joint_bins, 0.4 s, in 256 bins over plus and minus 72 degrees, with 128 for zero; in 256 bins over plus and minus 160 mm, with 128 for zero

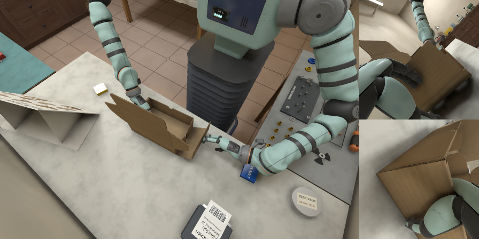R joints 77 55 -116 98 -29 -2 71, 455 -165 17, 42 -1 -91, -4 100 -3, 6, tips 13 29 104, 17 47 104, 3 49 104. L joints 17 49 -30 93 141 -60 -71, 408 167 80, 12 -58 -80, -16 79 -59, 56, tips 13 -5 104, 17 -73 106, 4 -74 105. Torso joints 304. Base. Camera 660 216 684, -39 -31 -87, -59 80 -2

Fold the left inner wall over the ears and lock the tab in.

128 128 128 128 128 128 128 0 128 128 128 128 128 128 128 128 128 133 119 124 131 120 135 132 175 128 128 128 128 128 128 128 128 128 128 128 128 128
